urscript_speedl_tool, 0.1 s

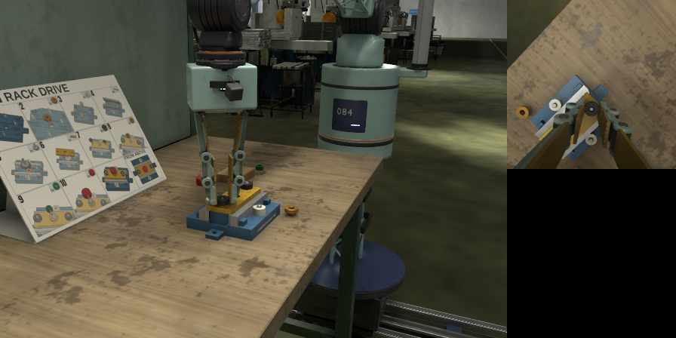R -57 315 874, 0 100 0, -97 0 -23, 26. Base. Camera 401, 0 30 96, 100 -1 0

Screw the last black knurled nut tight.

speedl(in_tool([-0.002, -0.001, 0.003, 0.00, 0.01, 1.51]), a=5)
rq_move(232)
set_base([0.000, 0.000, 0.00])
